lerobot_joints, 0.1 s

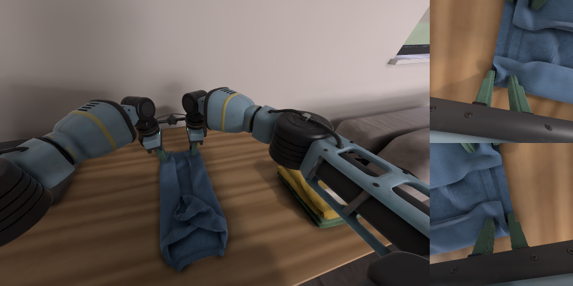R joints 126 5 -92 42 97 -82 -53, 692 -56 777, 3 15 -99, 100 -1 3, 23. L joints 125 4 -88 41 92 -84 -54, 695 60 777, 4 -13 -99, -100 0 -4, 23. Torso joints 253. Base. Head -16 38. Camera 241 -23 1166, 76 -21 -62, -27 -96 0
{"right_j1.pos": 126.3, "right_j2.pos": 4.7, "right_j3.pos": -92.0, "right_j4.pos": 41.9, "right_j5.pos": 97.3, "right_j6.pos": -82.0, "right_j7.pos": -52.7, "right_grip.pos": 21, "left_j1.pos": 124.7, "left_j2.pos": 4.4, "left_j3.pos": -87.6, "left_j4.pos": 41.4, "left_j5.pos": 91.7, "left_j6.pos": -84.0, "left_j7.pos": -53.5, "left_grip.pos": 21, "t1.pos": 253.4, "forward.pos": 0.0, "left.pos": 0.0, "turn_left.pos": 0.0, "pan.pos": -15.7, "tilt.pos": 38.3}

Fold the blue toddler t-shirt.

{"right_j1.pos": 125.9, "right_j2.pos": 5.6, "right_j3.pos": -92.2, "right_j4.pos": 44.0, "right_j5.pos": 97.0, "right_j6.pos": -81.4, "right_j7.pos": -51.6, "right_grip.pos": 12, "left_j1.pos": 124.5, "left_j2.pos": 5.4, "left_j3.pos": -88.8, "left_j4.pos": 43.5, "left_j5.pos": 92.4, "left_j6.pos": -83.0, "left_j7.pos": -52.5, "left_grip.pos": 12, "t1.pos": 253.2, "forward.pos": 0.1, "left.pos": -0.1, "turn_left.pos": 0.0, "pan.pos": -15.7, "tilt.pos": 38.3}
